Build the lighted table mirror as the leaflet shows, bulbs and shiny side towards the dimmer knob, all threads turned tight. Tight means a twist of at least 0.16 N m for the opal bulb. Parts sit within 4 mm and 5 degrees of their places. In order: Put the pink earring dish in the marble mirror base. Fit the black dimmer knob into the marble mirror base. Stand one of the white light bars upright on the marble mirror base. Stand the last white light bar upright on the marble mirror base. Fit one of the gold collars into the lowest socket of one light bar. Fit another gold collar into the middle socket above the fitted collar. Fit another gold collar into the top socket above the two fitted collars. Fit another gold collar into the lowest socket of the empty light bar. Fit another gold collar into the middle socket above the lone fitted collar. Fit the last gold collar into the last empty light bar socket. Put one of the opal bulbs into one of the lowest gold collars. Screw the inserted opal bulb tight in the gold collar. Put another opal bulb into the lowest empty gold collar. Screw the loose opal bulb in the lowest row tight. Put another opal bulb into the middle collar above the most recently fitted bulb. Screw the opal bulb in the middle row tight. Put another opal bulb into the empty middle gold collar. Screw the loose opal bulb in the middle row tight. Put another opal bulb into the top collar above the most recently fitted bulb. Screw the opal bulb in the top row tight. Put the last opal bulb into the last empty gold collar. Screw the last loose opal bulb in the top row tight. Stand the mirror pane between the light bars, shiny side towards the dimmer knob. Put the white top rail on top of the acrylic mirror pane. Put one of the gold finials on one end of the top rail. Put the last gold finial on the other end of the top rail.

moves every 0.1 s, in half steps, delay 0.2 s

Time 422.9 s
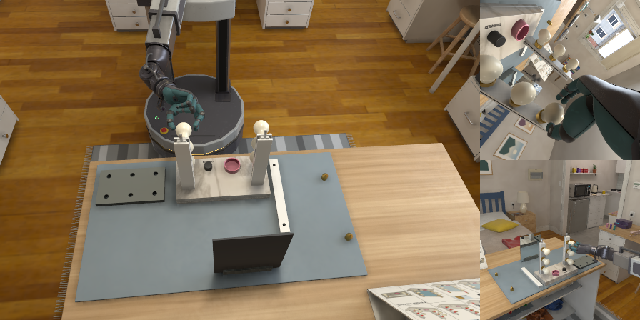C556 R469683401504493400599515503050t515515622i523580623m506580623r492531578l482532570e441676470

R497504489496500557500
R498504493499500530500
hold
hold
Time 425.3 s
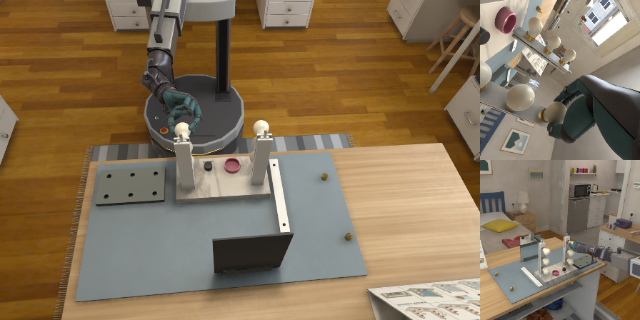C556 R469682398500498400592461501036t514516622i523567623m507568623r492529570l484530560e443688468

R497502497507498391500
R496504496509500392500r500500496l500501499
R497504494509500392500
R498504496509500392500
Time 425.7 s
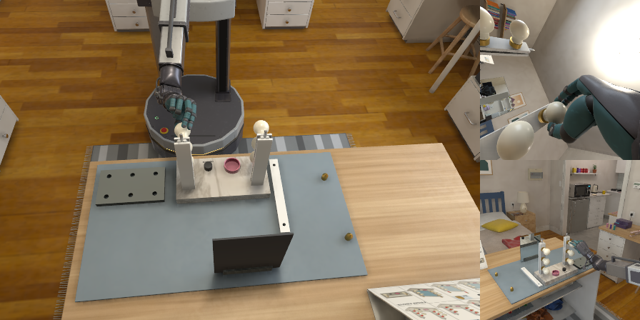C556 R468681398502504400535406497036t514517622i523568623m506568623r492528567l484531558e453700469

R497506497510500391500
R497506497510500391500
R498506496510500391500
R498506496510502391500
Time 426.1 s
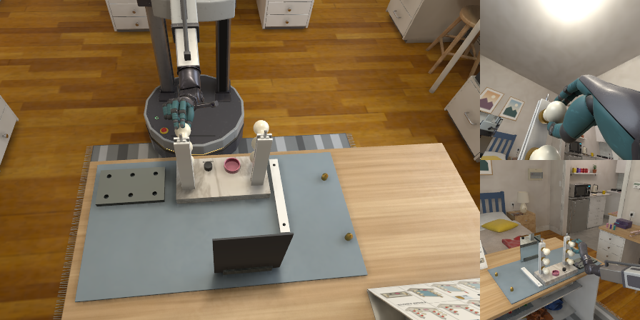C556 R468681398508508401457410489036t515517622i523569623m506568623r492528565l483531557e468700470

R498508496509502392500
R498508496510502391500
R498508496511502392500
R500508497511500392500
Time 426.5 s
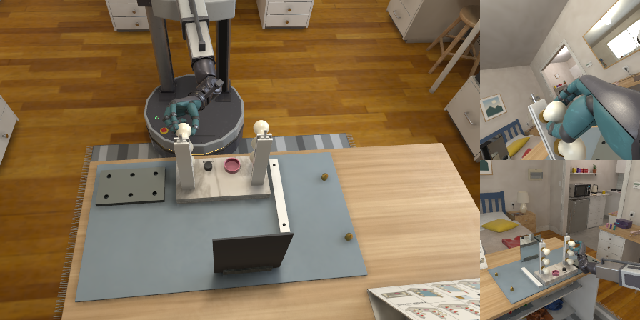C556 R467682398515506401406471484036t516517622i523569623m506568623r492528565l483531557e479689471

R500508497511500392500
R499506499513502396500
R500506497512500403500
R500506497508500422500
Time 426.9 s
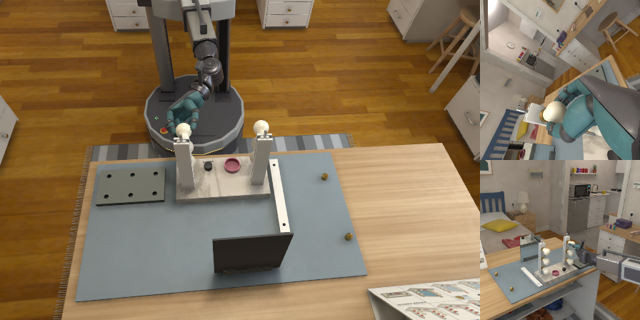C556 R468683398518501402414548485036t516517622i523568623m506568623r492528565l483531557e478673471

R499504499507500443500
R499502499505500469500
hold
hold
